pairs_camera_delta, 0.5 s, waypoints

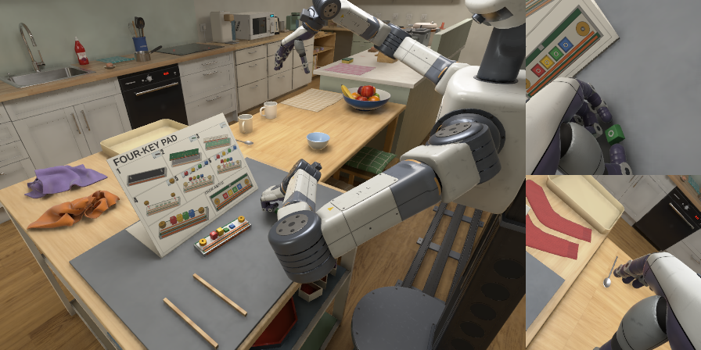R 99 -369 1025, 3 85 53, -83 -28 49, 96, tips 15 -12 123, 21 106 124, 4 106 125, -13 107 122, -28 104 102. L 47 128 980, 3 85 53, 77 31 -55, 16, tips 17 -25 106, 17 -69 108, 6 -44 74, -10 -40 66, -21 -39 60. Base. Camera 633, -3 -85 -53

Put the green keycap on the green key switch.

R: position x=+0 y=+0 z=+0 | L: position x=+0 y=+0 z=+0 rotation rx=+0.1 ry=-0.1 rz=+0.1 grip=-7 thumb thumb_x=+0 thumb_y=-4 thumb_z=+0 index index_x=+1 index_y=+7 index_z=+0 middle middle_x=+0 middle_y=+0 middle_z=-1 little little_x=+0 little_y=+0 little_z=+0
